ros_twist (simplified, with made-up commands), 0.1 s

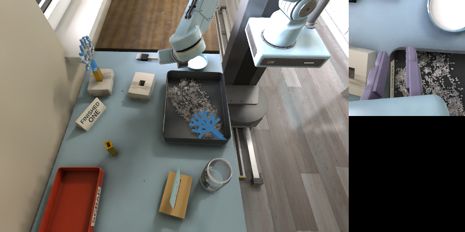R 319 -487 111, -56 -11 -82, -20 98 0, 26. Base. Camera 865 -497 614, -51 0 -86, -2 100 1

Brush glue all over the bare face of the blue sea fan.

twist: {linear: {x: -0.130, y: -0.073, z: -0.016}, angular: {x: -0.14, y: 0.27, z: 1.30}}
gripper: {position: 0.026}
cmd_vel: {linear: {x: 0.000, y: 0.000}, angular: {z: 0.00}}
